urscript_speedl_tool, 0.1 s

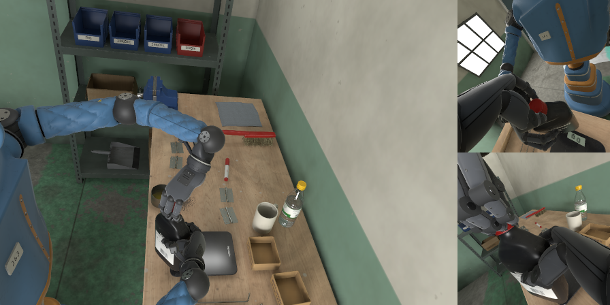R -15 850 610, -64 52 56, 66 0 75, 51, tips 18 12 124, 27 80 124, 6 79 124, -15 78 121. L -26 743 622, 0 100 -1, 56 1 83, 29, tips 24 -23 124, 26 -70 124, 6 -67 124, -14 -64 121. Camera 1028, 11 64 76, 99 -17 0

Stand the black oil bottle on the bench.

speedl(in_tool([0.000, 0.000, 0.000, 0.03, -0.01, -0.03]), a=5) # right
rq_move(161) # right
set_thumb([0.000, 0.000, 0.000]) # right
set_index([0.000, 0.000, 0.000]) # right
set_middle([0.000, 0.000, 0.000]) # right
set_ring([0.000, 0.000, 0.000]) # right
speedl(in_tool([0.000, 0.000, 0.000, 0.01, -0.04, 0.48]), a=5) # left
rq_move(215) # left
set_thumb([-0.011, 0.001, 0.002]) # left
set_index([0.000, 0.000, 0.000]) # left
set_middle([0.000, 0.000, 0.000]) # left
set_ring([0.000, 0.000, 0.000]) # left
